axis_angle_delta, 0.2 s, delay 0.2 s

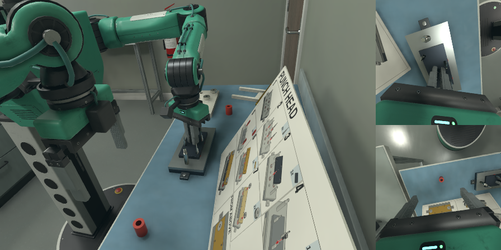R 467 -351 212, 0 0 -100, 0 100 0, 110. L 527 -54 47, 0 1 -100, -89 46 0, 8. Base. Camera 708 -582 454, -29 79 -54, 96 26 -13

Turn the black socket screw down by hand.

right position: 0.0 0.0 0.1
left position: 0.0 0.1 0.0; rotation: 0.00 -0.01 -1.00 56.0; gripper: 0.0
base: 0.0 0.0 0.0
